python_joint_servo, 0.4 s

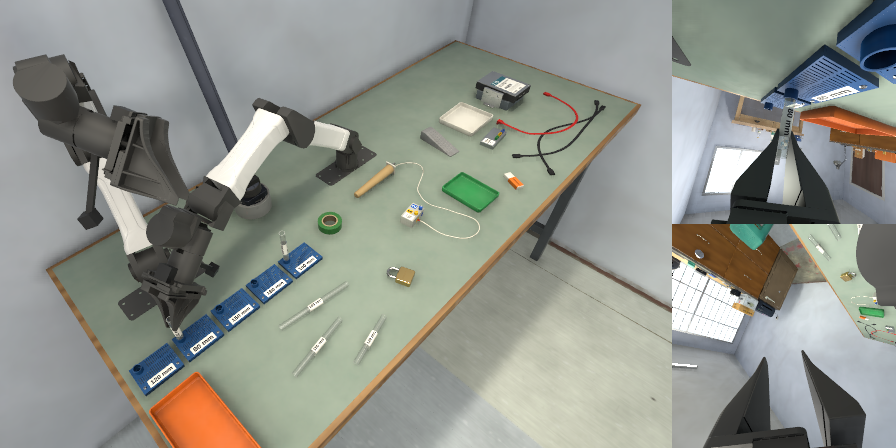R joints -13 -42 92 67 47 -57, 257 -255 379, 79 51 -34, -61 55 -58, 44. L joints 77 53 55 16 95 4, 215 -342 69, 26 -79 -56, 95 32 -1, 13. Camera 747 -396 797, -50 46 -73, 70 71 -3
right.servo_j([-0.228, -0.732, 1.609, 1.173, 0.824, -0.997])
right.gripper.move(0.044)
left.servo_j([1.353, 0.927, 0.966, 0.273, 1.659, 0.068])
left.gripper.move(0.013)

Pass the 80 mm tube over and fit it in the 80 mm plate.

left.servo_j([1.353, 0.932, 0.942, 0.273, 1.659, 0.072])
left.gripper.move(0.036)
